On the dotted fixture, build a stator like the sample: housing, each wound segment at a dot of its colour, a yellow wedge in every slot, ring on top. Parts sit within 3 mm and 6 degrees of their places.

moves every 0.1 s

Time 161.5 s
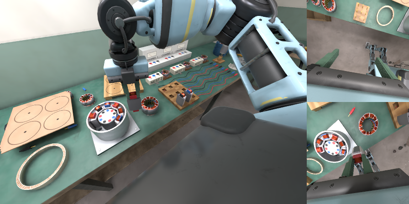C547 R481566314501600500596499527024e555514335 L392512198500600499580501560110e415492133 E464548

R454499472500480501500e450497491
R460499476500483501500e458499490
R470500483500487501500e469500491
R479502488500491500500
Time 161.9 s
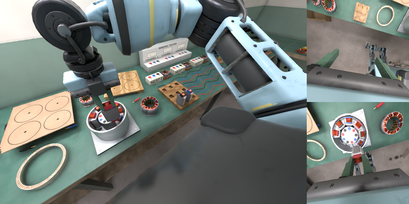C547 R465566305500600500587500550024e536514331 L392512198500600499580501560110e415492133 E464548

R488506494500495500500
R495509497500497500500
R499507499
R500503500
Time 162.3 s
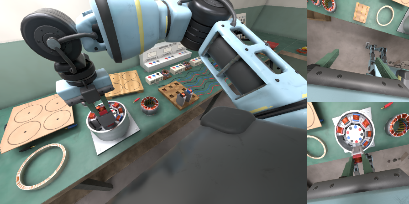C547 R460570302500600500583500556024e532516330 L392512198500600499580501560110e415492133 E464548

R500500500
hold
hold
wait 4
R500503500501500500500
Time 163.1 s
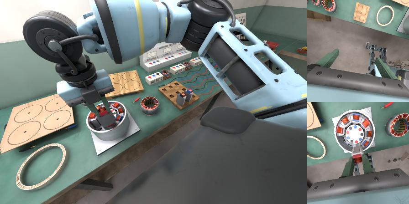C547 R460570302500600500583500556024e532516330 L392512198500600500580500560110e415492133 E464548

R500509499
R501512499
R501511499501500499500
R500510500
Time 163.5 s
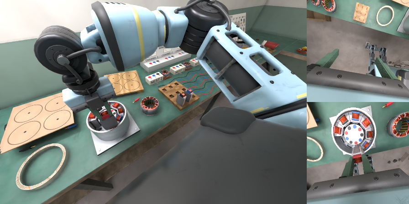C547 R460576302501600502583498556024e531518330 L392512198500600500580500560110e415492133 E464548

R500509499
R500509499
R500511500
R500516500
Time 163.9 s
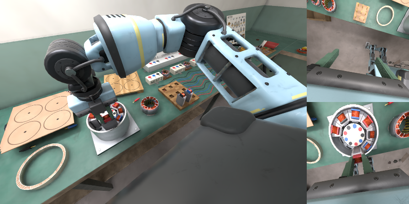C547 R460582302501600502583498556024e530520331 L392512198500600500580500560110e415492133 E464548

R501520500
R501519500
R501516500
R500512500
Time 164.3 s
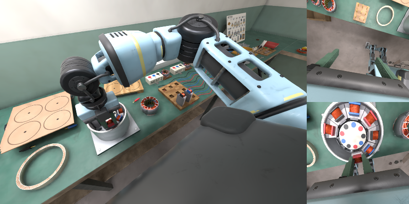C547 R461590302501600502583498556024e530525332 L392512198500600500580500560110e415492133 E464548

R500509500
R500506499
R500504499
R500502500
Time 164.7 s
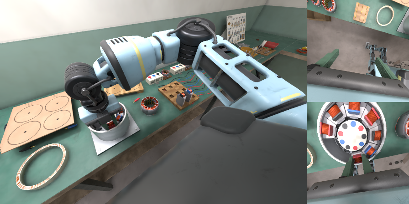C547 R460593302501600502583498556024e529527332 L392512198500600500580500560110e415492133 E464548

R500501500
hold
hold
R500498500
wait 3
R500500500500500500510
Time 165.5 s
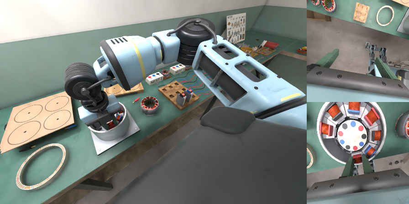C547 R461593302501600502583498556025e529527332 L392512198500600500580500560110e415492133 E464548

R500500500500500500505
hold
hold
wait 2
R500497500
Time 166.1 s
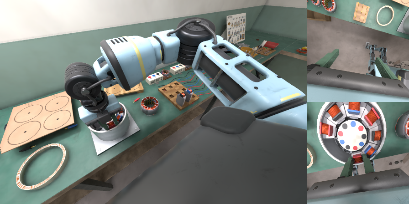C547 R461593302501600501583498556029e529527332 L392512198500600500580500560110e415492133 E464548

R500491500
R503483502500501501515
R511475506500506501500
R523475513500513500500
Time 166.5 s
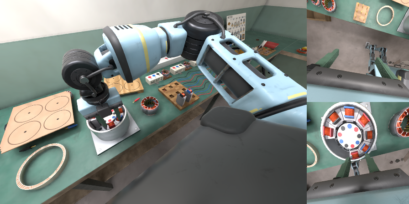C547 R464584304500600502586499550044e533524333 L392512198500600500580500560110e415492133 E464548

R538484522500521500500
R549495528500527500500
R553500531499530500500e561499509
R554500531499530500500e561501504
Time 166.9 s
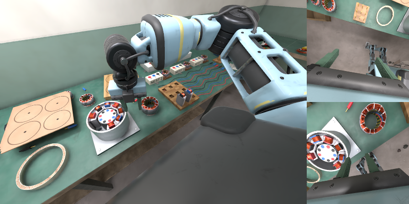C547 R485582316500600501599500511044e555521337 L392512198500600500580500560110e415492133 E464548

R554499530500530500500e563504500
R554500531500530500500e560507495
R554500531500530500500e559507490
R554501531500530499500
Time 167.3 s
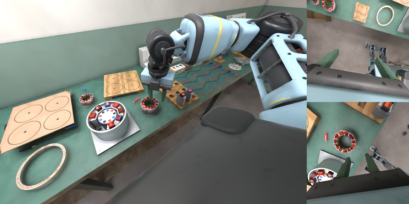C547 R509582329499600501594501466044e582524335 L392512198500600500580500560110e415492133 E464548

R554500531500530499500
R552500531499530500500
R549500529500528500500
R543501525500524499500
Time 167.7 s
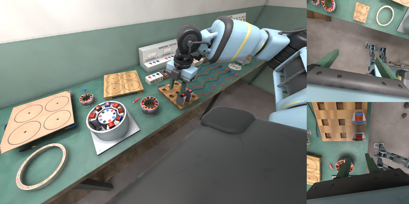C547 R531582342500600500570500429044e604531327 L392512198500600500580500560110e415492133 E464548

R534502519500518499500
R523506513500513500500
R513511508500507500500
R505513504500503499500
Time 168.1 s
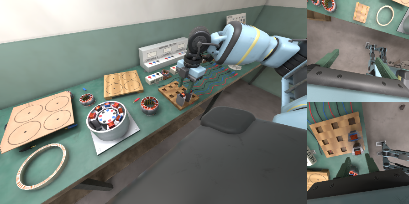C547 R540586347500600500557500418044e612536322 L392512198500600500580500560110e415492133 E464548

R501509501
R500505500
hold
hold
hold
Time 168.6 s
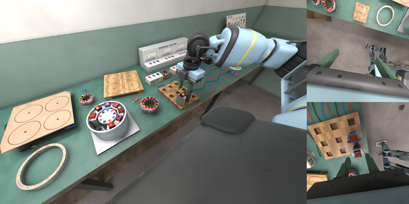C547 R540588348500600500557500418044e612536322 L392512198500600500580500560110e415492133 E464548

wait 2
R500505500
R500510500
R500513500
R500514500
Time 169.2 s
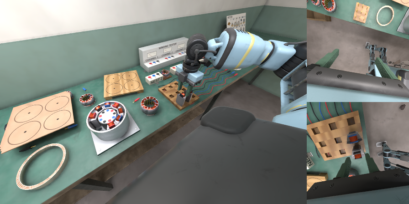C547 R540591348500600500557500418044e612537322 L392512198500600500580500560110e415492133 E464548

R500513500
R501510500500500500460
R500505500500500501460
R500502500501500501461
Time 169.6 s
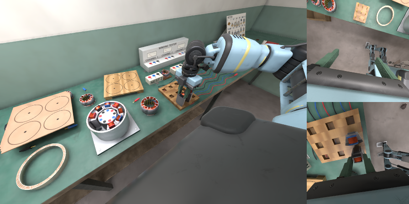C547 R540595348500600500557500418024e613538322 L392512198500600500580500560110e415492133 E464548

hold
hold
hold
hold
hold
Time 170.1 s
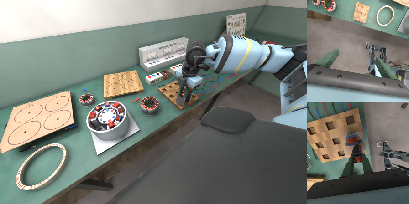C547 R540595348499600500557500418024e613538322 L392512198500600500580500560110e415492133 E464548

R500499500500500499500
R500492500e499495500
R500482500500500500500e499492499
R499468500
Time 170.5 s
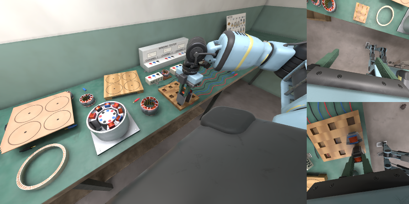C547 R540591347500600500557500418024e613537322 L392512198500600499580501560110e415492133 E464548

R499456499
R497446499
R492444496500498500500
R474459487500493500500e480479511
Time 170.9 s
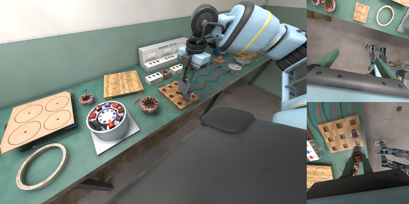C547 R537569346500600500559500419024e610532323 L392512198500600499580501560110e415492133 E464548

R455478476500487500500e467477517
R445491471500485500500e459477519
R444497470500485500500e455480518
R444499470500485500500e451482516
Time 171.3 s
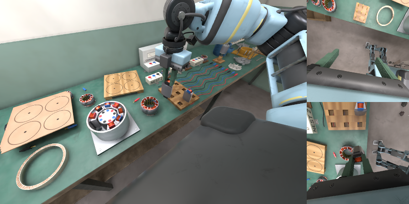C547 R515566334501600500576499435024e593522331 L392512198500600499580501560110e415492133 E464548

R445499470500485501500e447482512
R444498470500485501500e445484509
R444499470500485500500e442487506
R444499470500484500500e440488501
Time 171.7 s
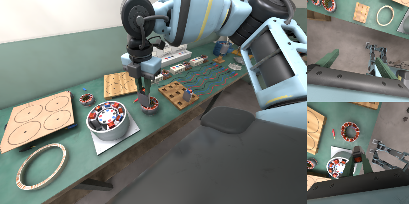C547 R490566321501600500589499454024e569515335 L392512198500600499580501560110e415492133 E464548

R444499470500484501500
R444499470500485501500
R445498470500485501500
R448498472500486500500
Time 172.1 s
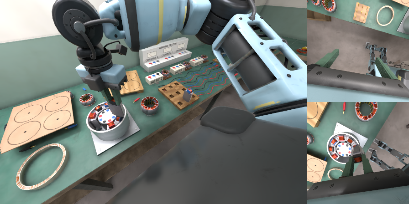C547 R466566308500600500597500475024e542513332 L392512198500600499580501560110e415492133 E464548

R453499475500487500500
R463500481500490501500
R475502487500493501500
R485506493500496501500
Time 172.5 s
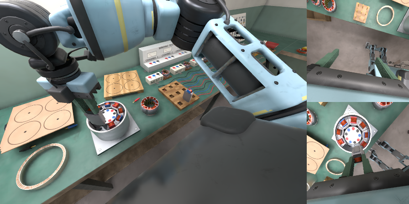C547 R452567300500600500599500489024e525514326 L392512198500600499580501560110e415492133 E464548

R493509497501498501500
R497507499
R500503500
hold
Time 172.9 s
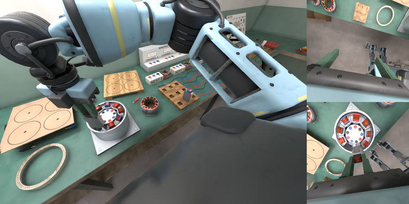C547 R451571299500600500599500490024e523515326 L392512198500600500580500560110e415492133 E464548

hold
R500499500
hold
hold
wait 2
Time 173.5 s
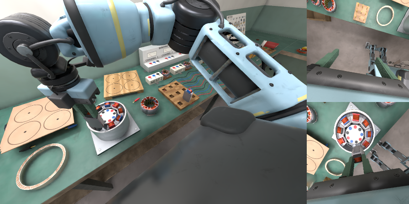C547 R451571299500600500599500490024e523516326 L392512198500600500580500560110e415492133 E464548

R500503500
R499508500500500499500e499502500
R499511500e498503500
R499510499e498503500
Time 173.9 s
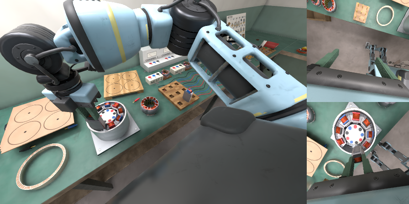C547 R450575299500600500599500490024e522517326 L392512198500600500580500560110e415492133 E464548

R500509499e500503501
R500508500
R500509500
R500512500
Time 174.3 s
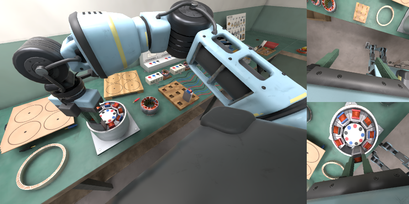C547 R450580299500600500599500490024e522519326 L392512198500600500580500560110e415492133 E464548

R501516500
R501520500
R501519500
R500515499
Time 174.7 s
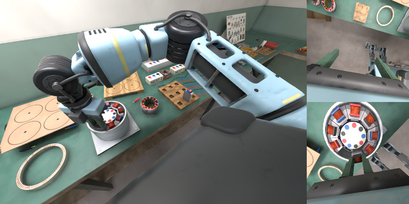C547 R450589299500600500599500490024e521523327 L392512198500600500580500560110e415492133 E464548

R500511499
R501508500
R501506500
R500504500
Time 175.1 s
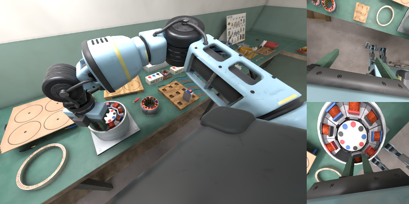C547 R451593299501600500599499490024e521526328 L392512198500600500580500560110e415492133 E464548

hold
hold
R500498500
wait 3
R500500500500500500510
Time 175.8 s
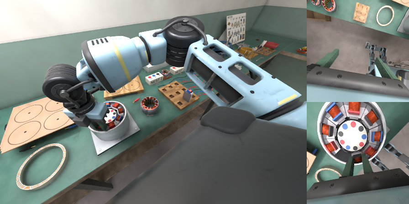C547 R451593299501600500599499490024e521526328 L392512198500600500580500560110e415492133 E464548

R500500500500500500505
hold
hold
hold
hold
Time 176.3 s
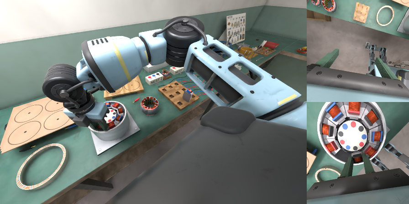C547 R450593299501600500599500490029e521526328 L392512198500600500580500560110e415492133 E464548

R500497500
R500491500
R503483501500500500515
R510475505500502500500
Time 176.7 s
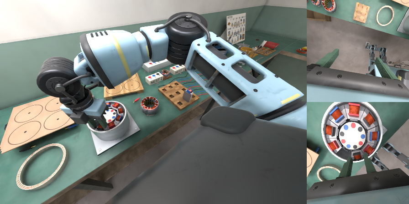C547 R452588300501600500599499490041e521524328 L392512198500600500580500560110e415492133 E464548

R522475512500505500500
R537484521499509500500
R549494528500512500500
R553500530500513500500
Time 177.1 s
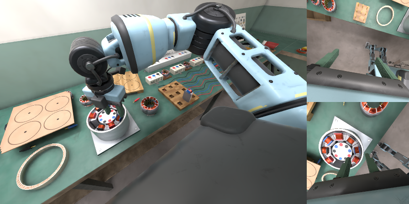C547 R469582310500600500597500475044e538520334 L392512198500600500580500560110e415493133 E464548

R553500529500513500500e558498511
R553500529500513499500
R553500529500513499500
R553500529500513499500
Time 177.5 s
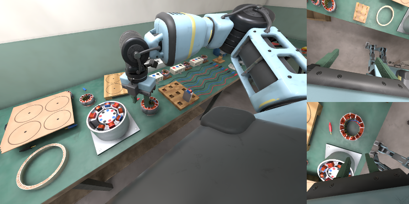C547 R492582322500600500590500456044e564521337 L392512198500600500580500560110e415492133 E464548

R553500529500513499500
R553500529500513500500
R552500530500513500500e556509486
R553501530500513499500
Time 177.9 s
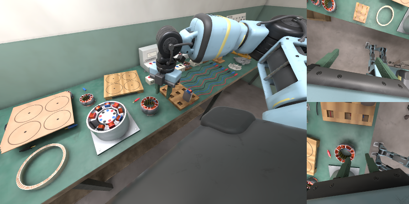C547 R513582334499600500581500441044e590526333 L392512198500600500580500560110e415492133 E464548

R553500529500513499500
R553500529500513500500
R551500529500513500500
R548501527500512499500
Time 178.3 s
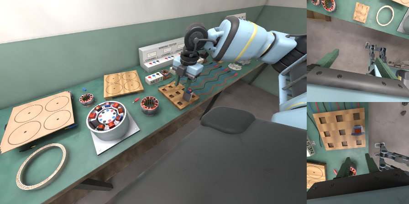C547 R538582348499600500566500425044e609533324 L392512198500600500580500560110e415492133 E464548

R541502523500510499500
R531504517501507499500
R522506512501505499500
R512511507500503500500
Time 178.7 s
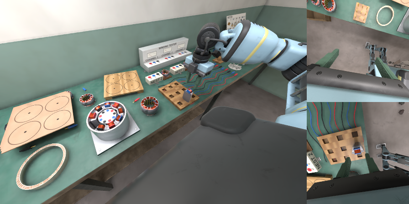C547 R551584355500600500558500418044e617538318 L392512198500600500580500560110e415492133 E464548

R505512503
R501509501
R500504500
hold
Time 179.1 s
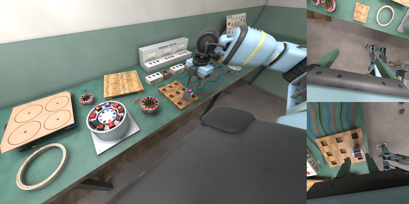C547 R551588355500600500557500418044e618539318 L392512198500600500580500560110e415492133 E464548

hold
R499500500
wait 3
R500505500
R500511500
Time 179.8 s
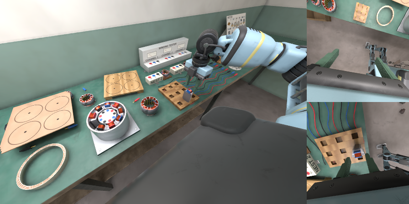C547 R551589355500600500557500418044e618539318 L392512198500600500580500560110e415492133 E464548

R500514500
R500514500500501500500
R500512500
R500510500500500500460
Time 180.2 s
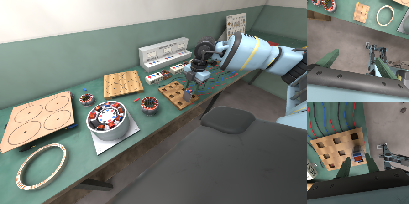C547 R551595355500600500557500418042e618540318 L392512198500600500580500560110e415492133 E464548

R500506500500500500460
R500502500500500500466
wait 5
R500499500
R500492500
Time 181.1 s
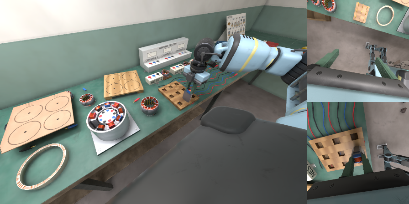C547 R551596355500600500557500418024e618540318 L392512198500600500580500560110e415492133 E464548

R500482500
R499470500501500500500
R499461500e497490501
R499449499e495486502
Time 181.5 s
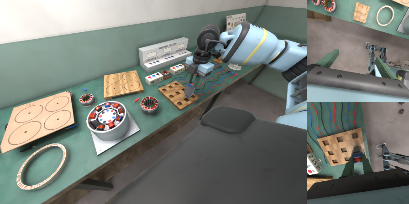C547 R551583355500600500557500418024e618539318 L392512198500600500580501560110e415493133 E464548

R495444498
R478458490500499500500
R459474481500498500500
R448488476500498500500e468477519
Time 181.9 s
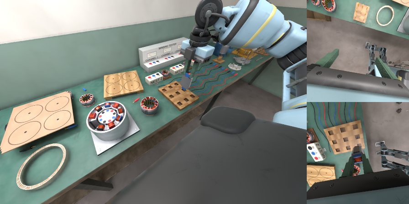C547 R539567350500600500558500419024e611531323 L392512198500600499580501560110e415493133 E464548

R445496475500498500500
R445498474500497500500
R445499474
R445499474500498500500e453482515
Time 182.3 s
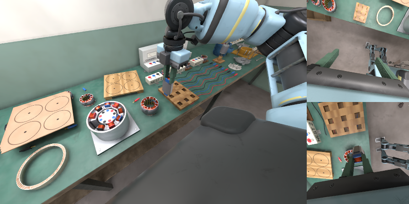C547 R515566338501600500561500421024e593522331 L392512198500600499580501560110e415492133 E464548

R444499474500497501500e449482512
R445498475e448482508
R445498475500498500500
R445499474500497500500
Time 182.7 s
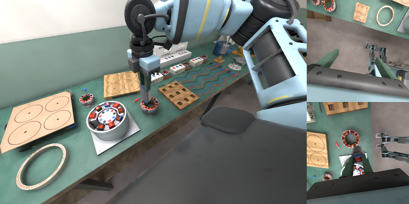C547 R491566327501600500564500423024e570515335 L392512198500600499580501560110e415492133 E464548

R445499474
R445499475500498501500
R445498475500497501500e443494490
R445498475e444493485
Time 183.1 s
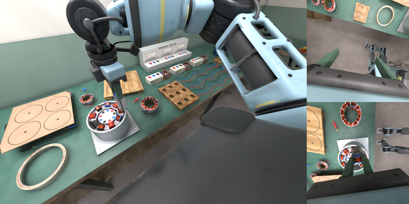C547 R470566317500600500567500426024e545512333 L392512198500600499580501560110e415492133 E464548

R446499475500498500500
R450499477500498500500
R456499480500498501500
R467500485
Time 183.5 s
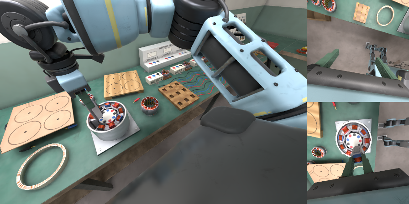C547 R447567306500600500569500428024e523512324 L392512198500600499580501560110e415492133 E464548

R478502490501499500500
R487505495
R494508498
R498507500
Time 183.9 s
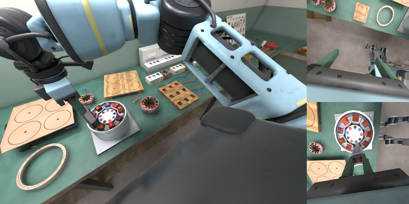C547 R441570304500600500570500428024e516514321 L392512198500600499580500560110e415492133 E464548

R500503501
R500500500
R500499500
hold
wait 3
